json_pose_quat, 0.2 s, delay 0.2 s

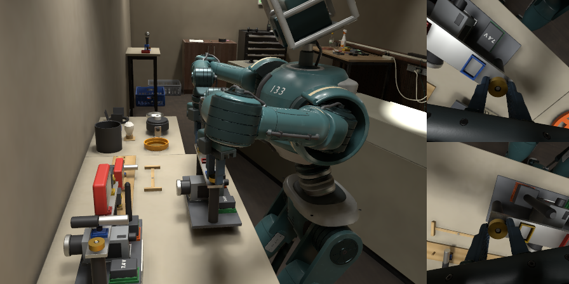R 278 -184 184, 0 2 -100, -48 88 2, 29. L 281 86 183, 0 0 -100, -42 91 0, 29. Base. Camera 453 989 628, -17 -92 -35, -99 17 4
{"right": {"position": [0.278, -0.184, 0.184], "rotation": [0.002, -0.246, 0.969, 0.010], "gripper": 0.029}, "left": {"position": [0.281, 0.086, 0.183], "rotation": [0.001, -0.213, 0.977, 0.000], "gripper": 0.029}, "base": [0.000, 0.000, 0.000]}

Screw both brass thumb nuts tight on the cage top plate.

{"right": {"position": [0.279, -0.185, 0.184], "rotation": [-0.001, 0.211, 0.978, 0.009], "gripper": 0.021}, "left": {"position": [0.282, 0.086, 0.183], "rotation": [0.000, 0.244, 0.970, 0.000], "gripper": 0.021}}
